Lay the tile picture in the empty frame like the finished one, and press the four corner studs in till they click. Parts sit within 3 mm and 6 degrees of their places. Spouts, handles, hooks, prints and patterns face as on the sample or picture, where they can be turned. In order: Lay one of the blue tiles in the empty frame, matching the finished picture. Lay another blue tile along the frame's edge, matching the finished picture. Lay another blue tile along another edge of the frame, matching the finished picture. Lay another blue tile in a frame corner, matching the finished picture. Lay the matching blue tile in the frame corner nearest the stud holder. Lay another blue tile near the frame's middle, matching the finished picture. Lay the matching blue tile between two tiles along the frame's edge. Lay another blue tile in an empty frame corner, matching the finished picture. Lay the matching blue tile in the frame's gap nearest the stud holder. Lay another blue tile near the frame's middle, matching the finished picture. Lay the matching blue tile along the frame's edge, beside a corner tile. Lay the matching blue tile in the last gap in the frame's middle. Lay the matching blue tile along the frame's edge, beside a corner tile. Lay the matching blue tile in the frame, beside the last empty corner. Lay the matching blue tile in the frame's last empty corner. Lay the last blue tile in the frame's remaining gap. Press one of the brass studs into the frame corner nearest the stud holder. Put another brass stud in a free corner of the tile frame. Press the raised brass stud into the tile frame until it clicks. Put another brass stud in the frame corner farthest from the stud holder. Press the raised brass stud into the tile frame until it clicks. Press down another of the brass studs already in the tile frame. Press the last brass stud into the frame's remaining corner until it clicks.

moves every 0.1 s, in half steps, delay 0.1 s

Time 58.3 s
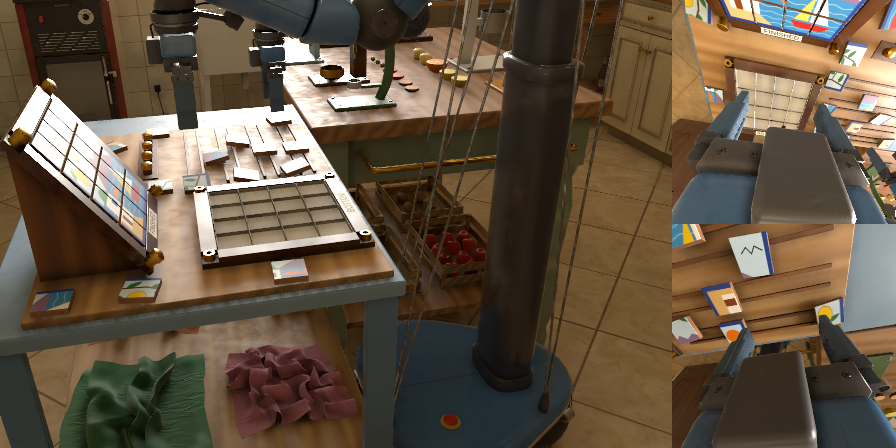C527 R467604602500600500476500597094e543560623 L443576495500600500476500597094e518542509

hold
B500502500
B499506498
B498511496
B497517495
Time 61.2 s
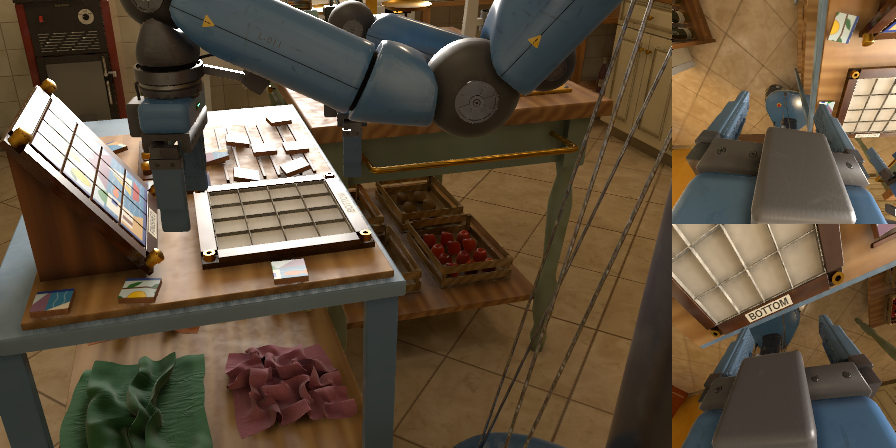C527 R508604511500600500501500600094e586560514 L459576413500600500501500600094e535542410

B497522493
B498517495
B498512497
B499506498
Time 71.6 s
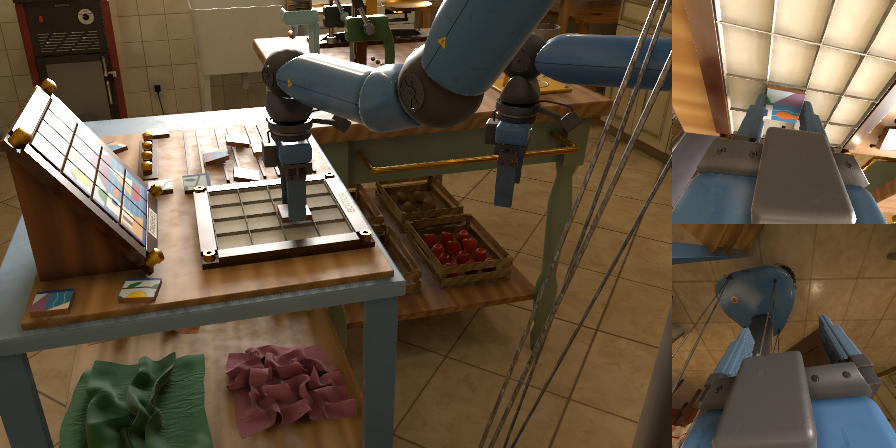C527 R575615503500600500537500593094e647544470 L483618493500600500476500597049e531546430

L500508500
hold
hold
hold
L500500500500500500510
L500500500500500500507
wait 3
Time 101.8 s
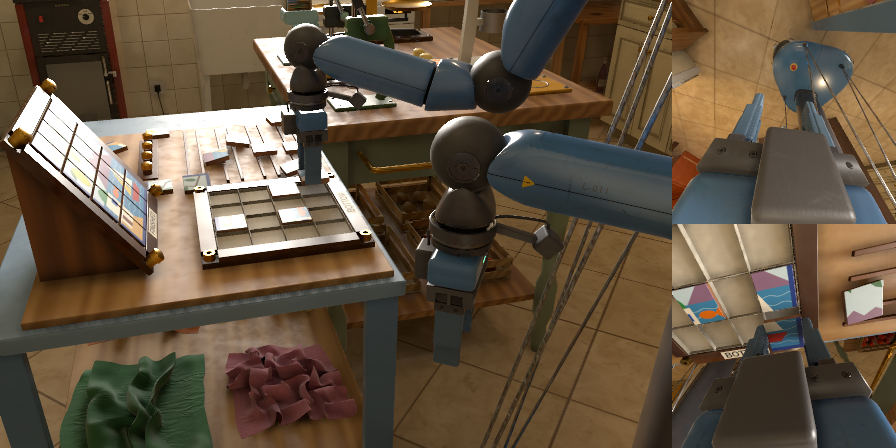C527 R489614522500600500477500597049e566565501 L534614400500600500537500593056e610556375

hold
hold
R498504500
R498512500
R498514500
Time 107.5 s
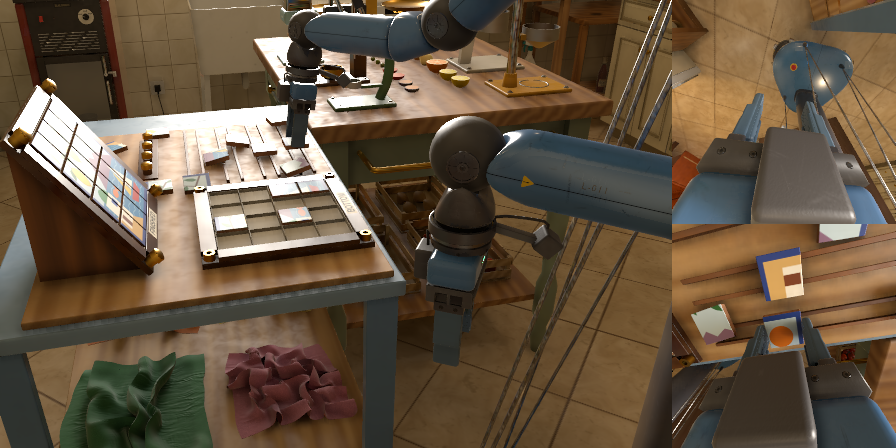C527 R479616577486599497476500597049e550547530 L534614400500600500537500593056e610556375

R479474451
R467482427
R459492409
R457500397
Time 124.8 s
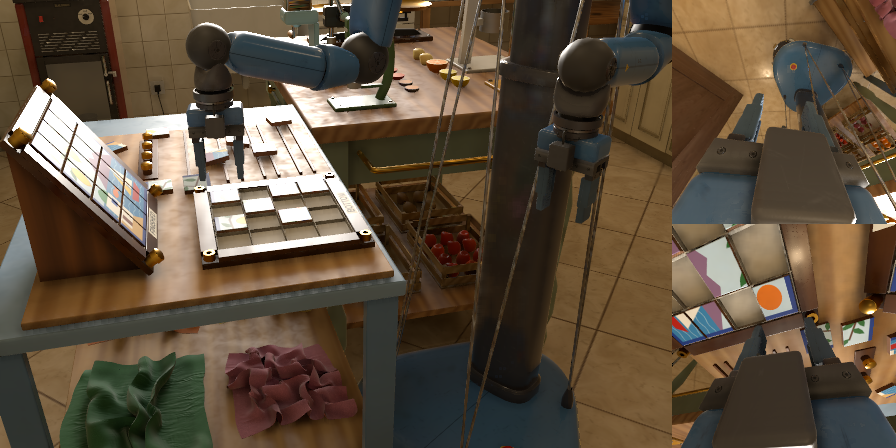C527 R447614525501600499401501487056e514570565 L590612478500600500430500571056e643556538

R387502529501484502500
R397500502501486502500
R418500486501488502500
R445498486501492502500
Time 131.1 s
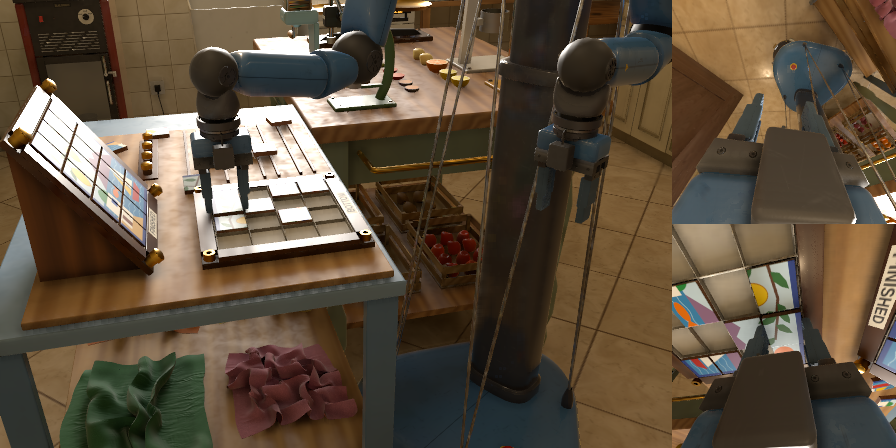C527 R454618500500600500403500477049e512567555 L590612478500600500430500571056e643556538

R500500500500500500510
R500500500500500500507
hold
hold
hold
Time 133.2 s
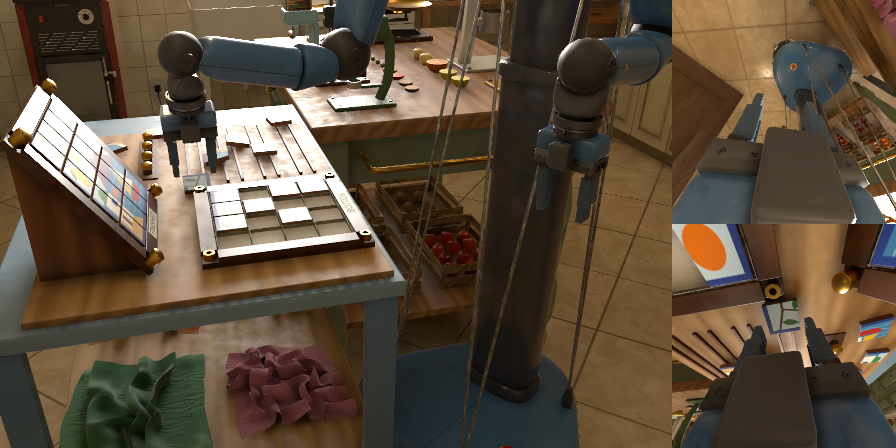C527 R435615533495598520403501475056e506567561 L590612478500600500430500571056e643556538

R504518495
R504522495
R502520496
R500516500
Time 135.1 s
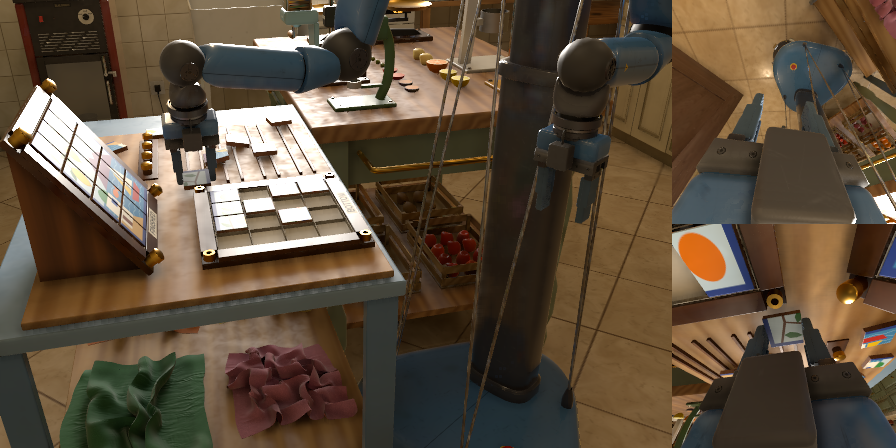C527 R435617532495598520403500476049e507567560 L590612478501600500430500571056e643556538

R516466468497560500500
R524480452494582499500
R531492437493596500500
R533498431492602503500
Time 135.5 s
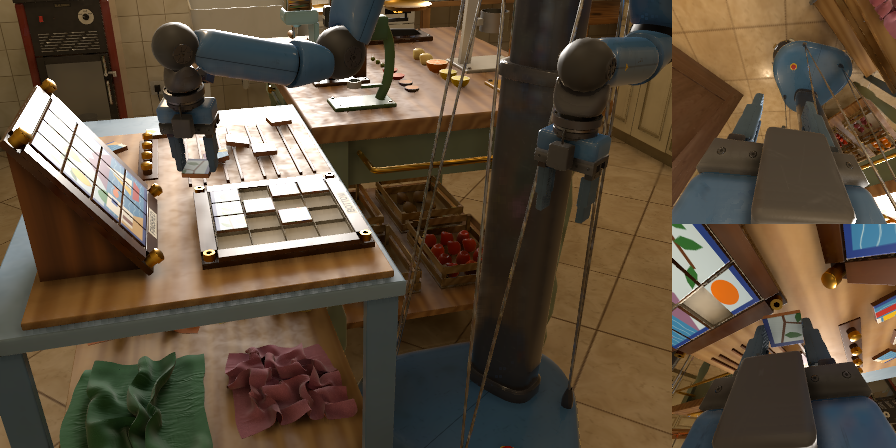C527 R439610523505598517403500526049e503565556 L590612478501600500430500571056e643556538

R532500429494604505500
R532500429494604505500
R531498427495604506500
R529498429496604505500
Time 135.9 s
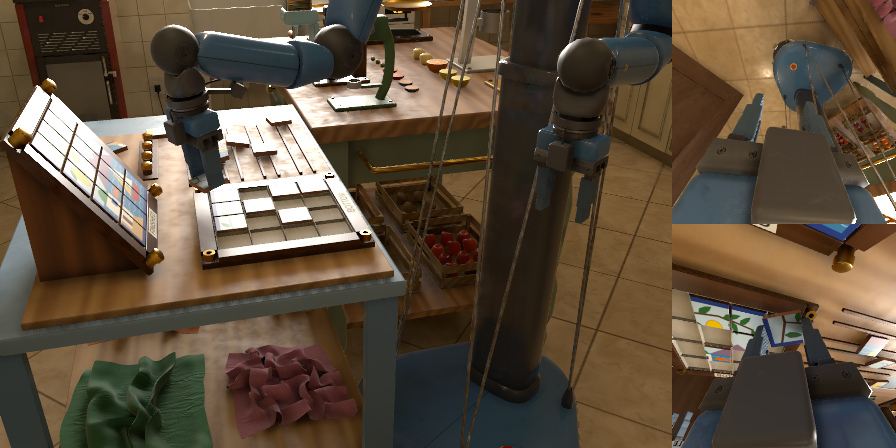C527 R446610510510599508442500582049e503564553 L590612478501600500430500571056e643556538

R528500430498604507500
R529500431500604507500
R529500431500604507500
R527500433500604507500
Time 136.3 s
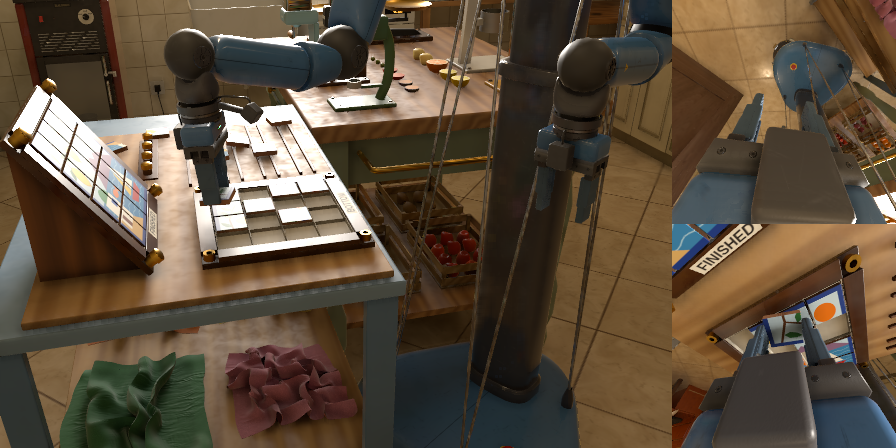C527 R453610492507600499527499596049e506564548 L590612478501600500430500571056e643556538

R527504433502604506500
R525510439504600505500
R520514450505592504500
R515514464504572502500
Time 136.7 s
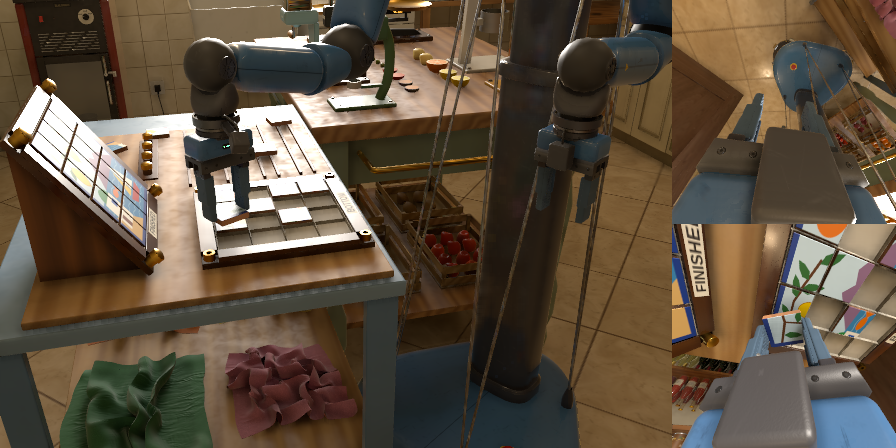C527 R458612479501600498582500558049e507562543 L590612478501600500430500571056e643556538

R507510480501544502500
R504506492500520500500
hold
R501498502500502500500
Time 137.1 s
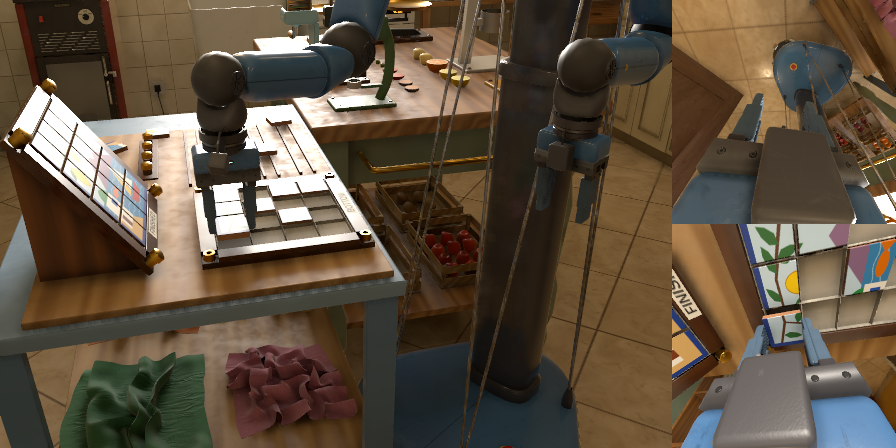C527 R460614474500600500597500524049e507560539 L590612478501600500430500571056e643556538

hold
hold
R500506500
R501514502
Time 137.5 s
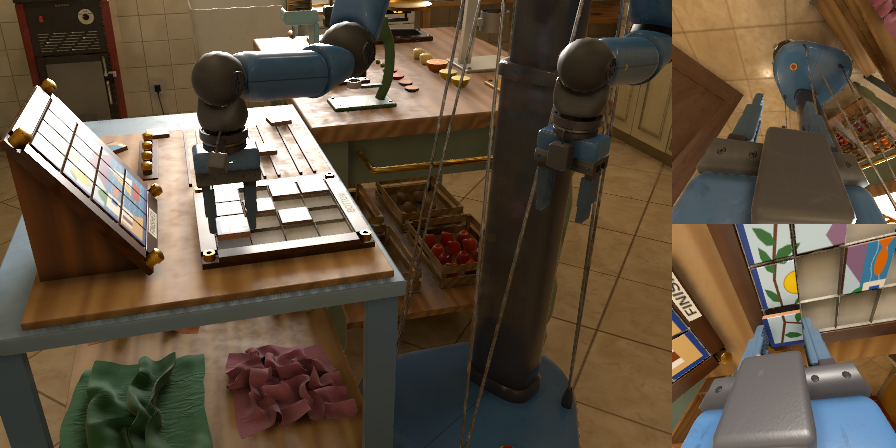C527 R460614474500600500597500523049e507560539 L590612478501600500430500571056e643556538

R501516502
R500516500
R500512500
R500508500
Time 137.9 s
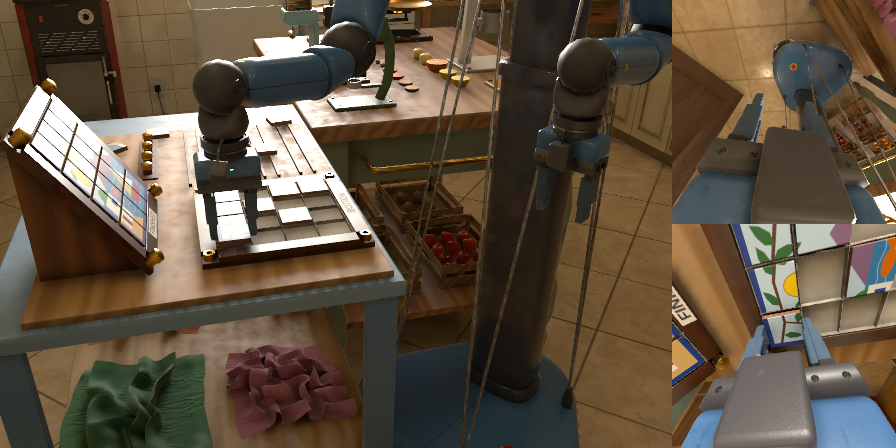C527 R461618474500600500597500523049e507561539 L590612478501600500430500571056e643556538

hold
hold
hold
R500500500500498500510
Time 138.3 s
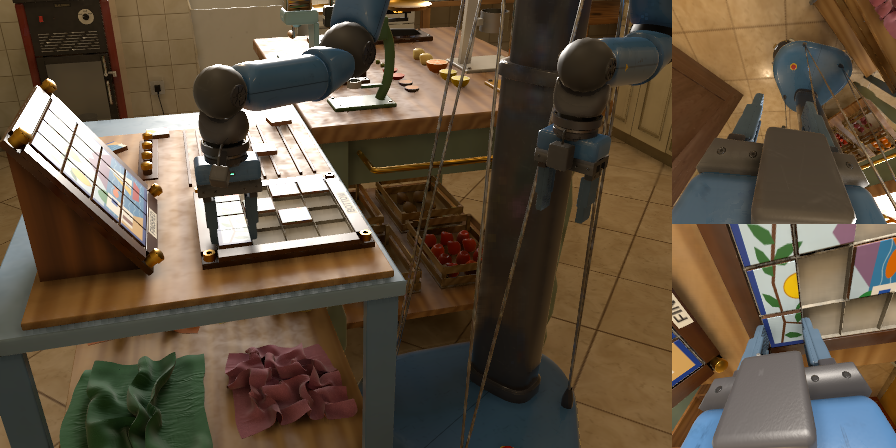C527 R461619474500600500597500523049e507561539 L590612478501600500430500571056e643556538

R500500500500498500507
hold
hold
R500496500
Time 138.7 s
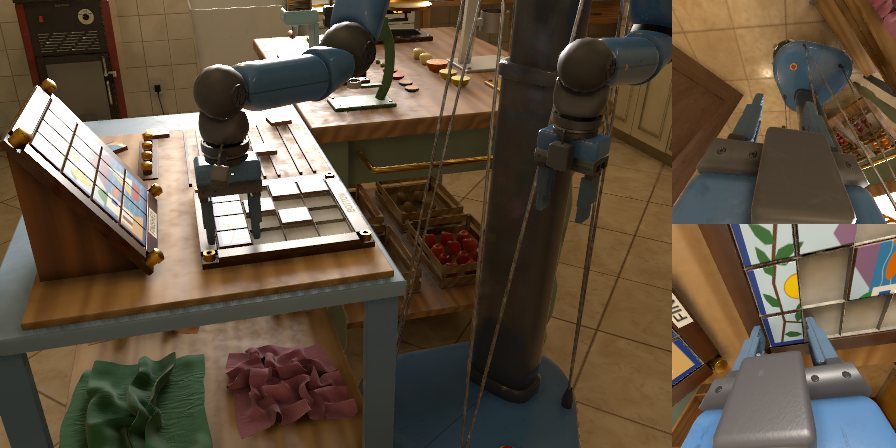C527 R461619474500600500597500524059e507561539 L590612478501600500430500571056e643556538

R500488500
R501482504
R500476510500496500500
R498476531501486502500
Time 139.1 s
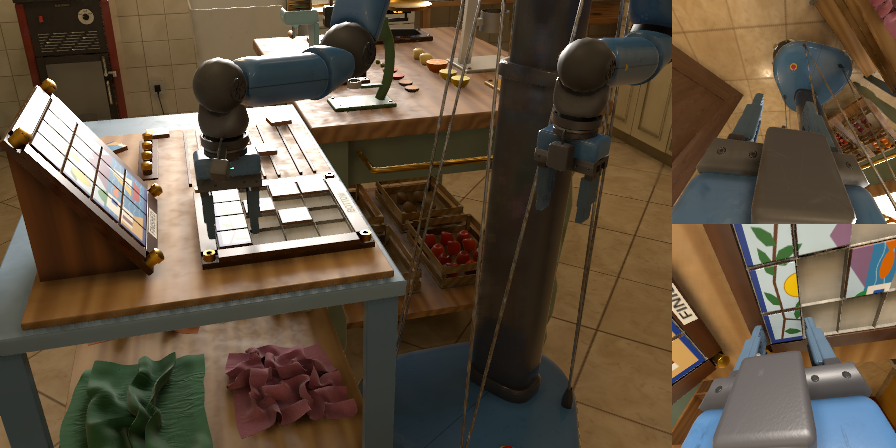C527 R461615475500600500597500525056e507561540 L590612478501600500430500571056e643556538

R494480559504474502500
R490488587504466502500
R488494608504460502500
R486500619507456502500
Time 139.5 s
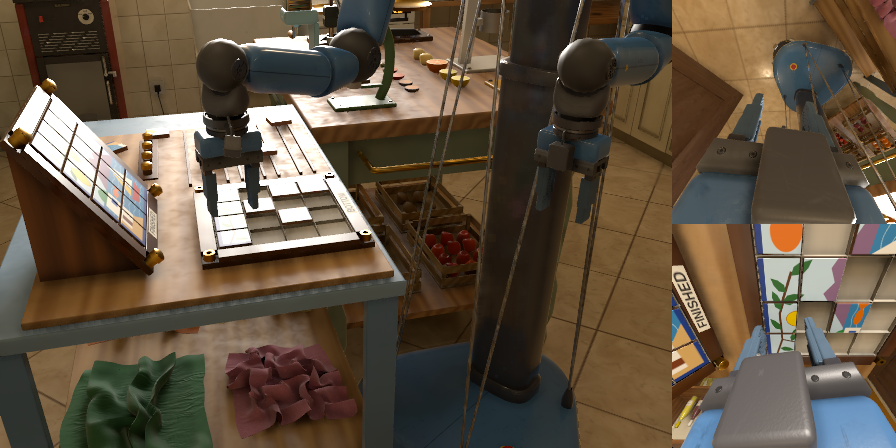C527 R459612489498600502590501545056e510565547 L590612478501600500430500571056e643556538

R487500624508456504500
R485500625506456505500
R485500625505456504500
R484500623505456504500
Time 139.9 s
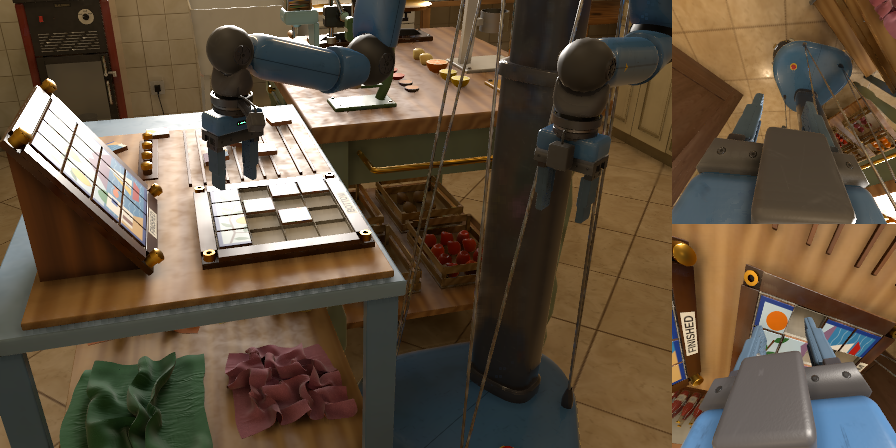C527 R456612517494600504570501572056e518570563 L590612478500600500430500571056e643556538

R485502625505456506500
R485502625505456506500
R484500623505458506500
R484500623503458508500
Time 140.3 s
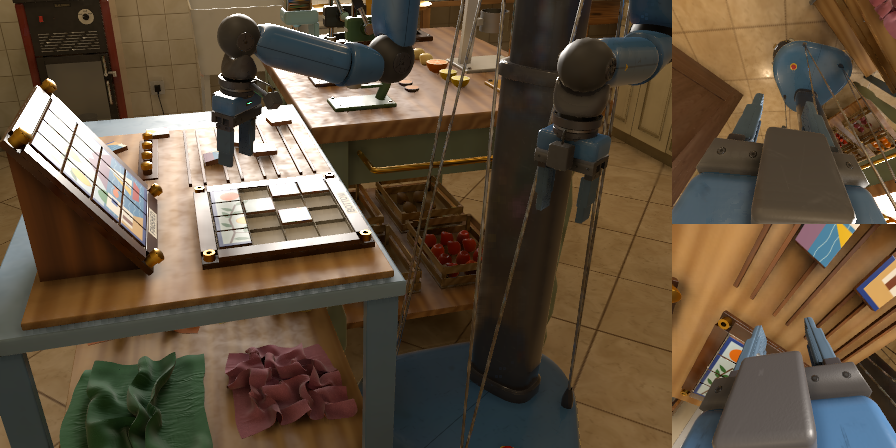C527 R453612544489599504542501591056e529572574 L590612478500600500430500571056e643556538

R484500623502456506500
R485502621502456506500
R485504621503456508500
R486506612503458508500
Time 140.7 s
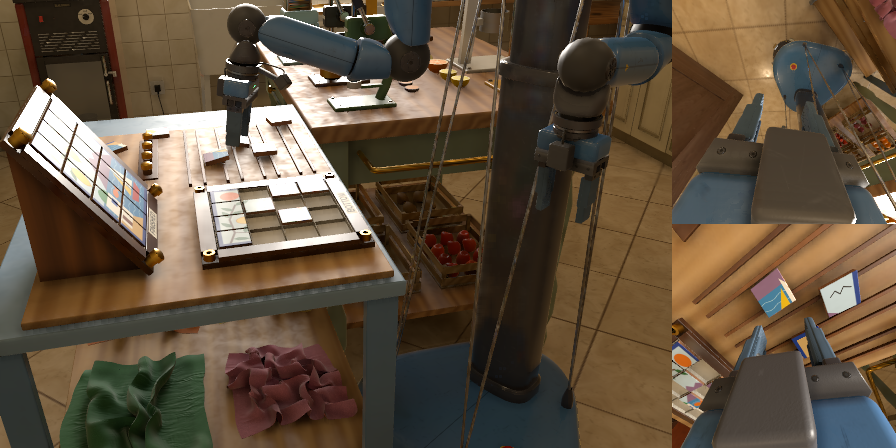C527 R449612574482598499505502600056e538572576 L590612478500600500430500571056e643556538

R487508594502462506500
R490510567501470504500
R492508540501482502500
R496504518501492502500
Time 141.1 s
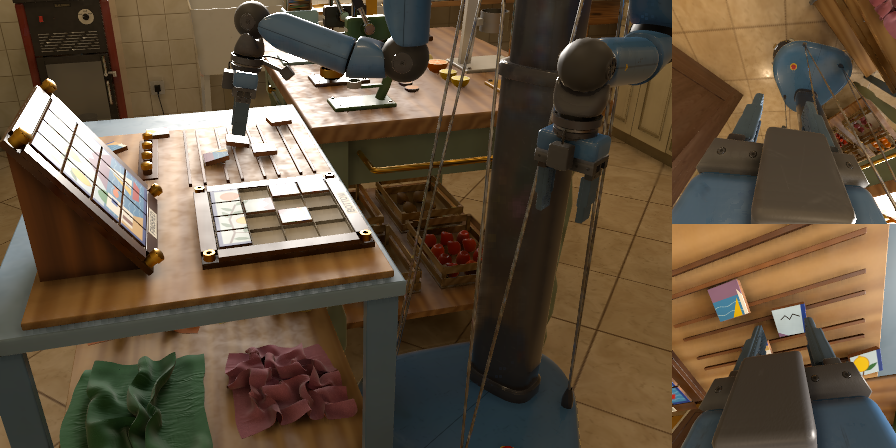C527 R448614589480598495484502599056e536572575 L590612478500600500430500571056e643556538

R498502504
hold
R500500500
hold
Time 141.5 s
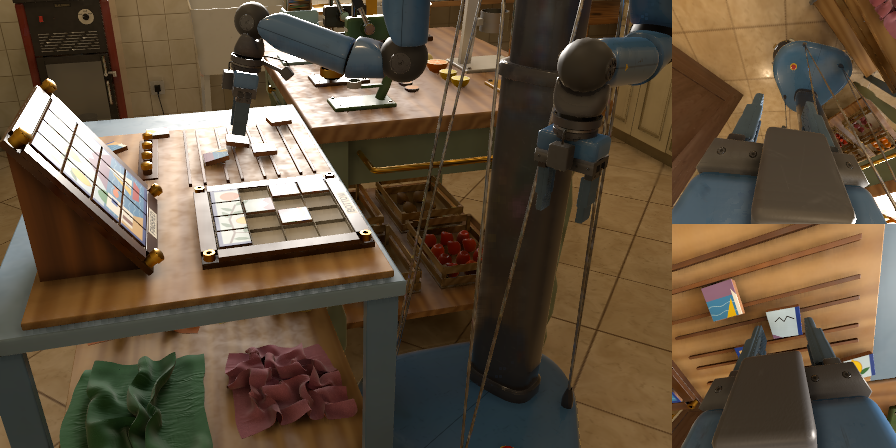C527 R447614590480598495482502598056e536572575 L590612478500600500430500571056e643556538

R496502501
R489506498
R488512497503502500500
R492518499
R496518501
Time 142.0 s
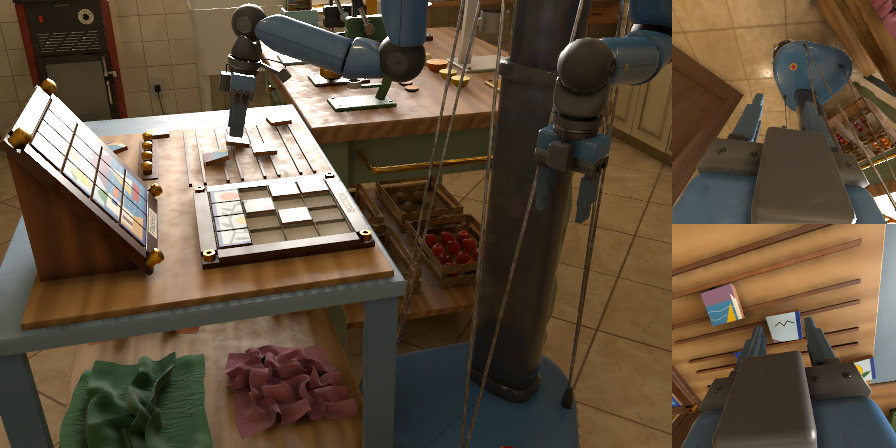C527 R445616590480598496482501598056e534572576 L590612478501600500430500571056e643556538

R500516500
R500514500
R500510500
hold
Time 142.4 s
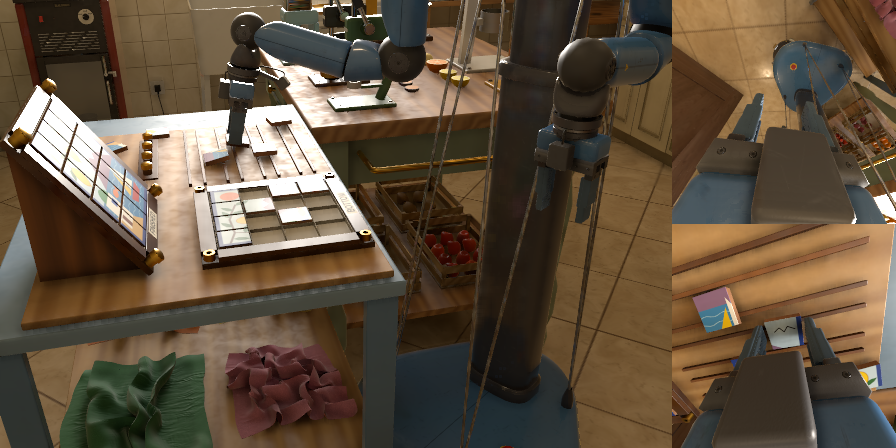C527 R445620590479598496483500598056e535572576 L590612478500600500430500571056e643556538

hold
R500500500
hold
hold
R500500500500500500490
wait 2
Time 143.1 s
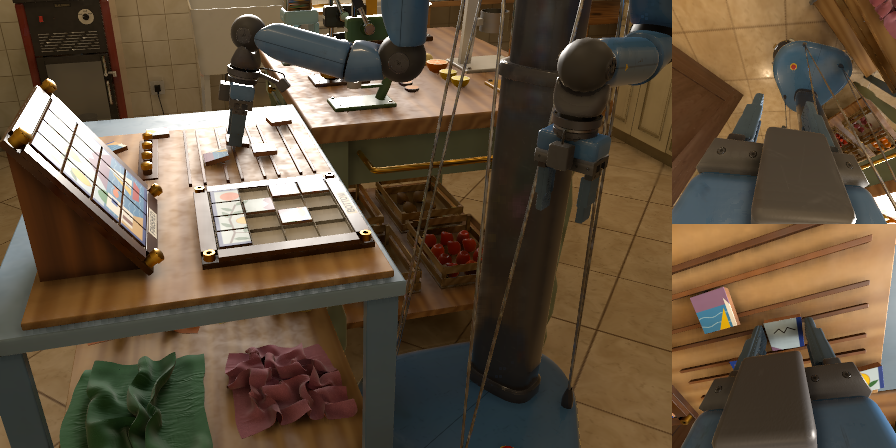C527 R445620590479598496483500598056e535572575 L590612478501600500430500571056e643556538

hold
R500494500
R500484500
R502472496500500500496
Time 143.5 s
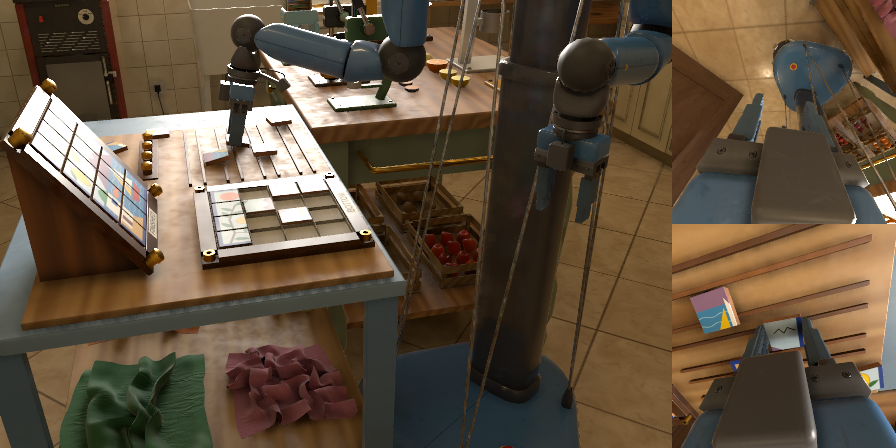C527 R445620590479598496483500598049e535572576 L590612478501600500430500571056e643556538

R503462490
R507462472500498497500
R514468445501498494500
R521480417501498492500
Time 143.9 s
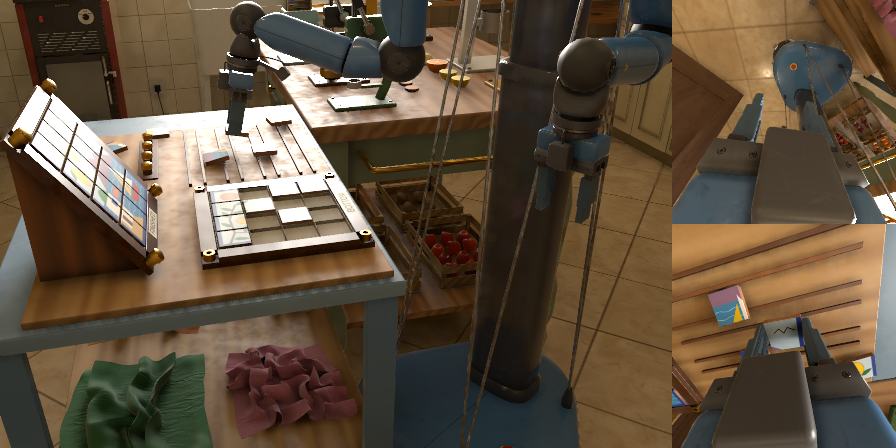C527 R446612585481598496482500598049e535572576 L590612478501600500430500571056e643556538

R524492395501498492500
R528500383501496492500
R530500379500496490500
R529500377500498490500
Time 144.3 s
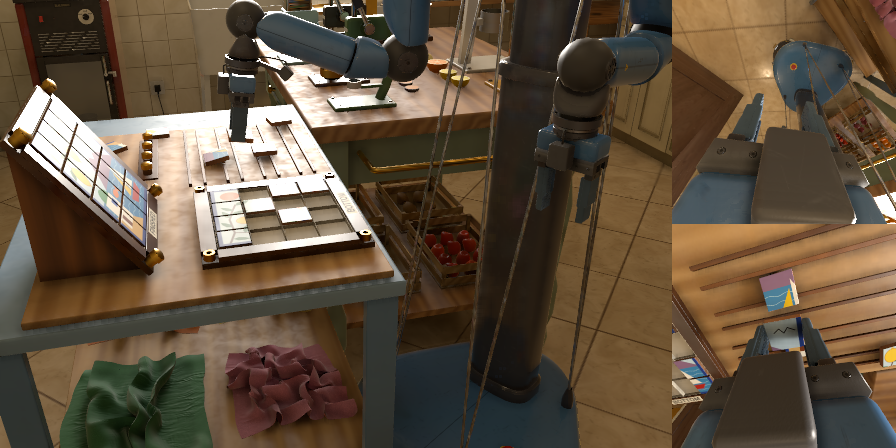C527 R452610562487599498480499598049e535572576 L590612478501600500430500571056e643556538

R529500377500498490500
R529504377500498490500
R527506378498498491500
R527510388498496491500
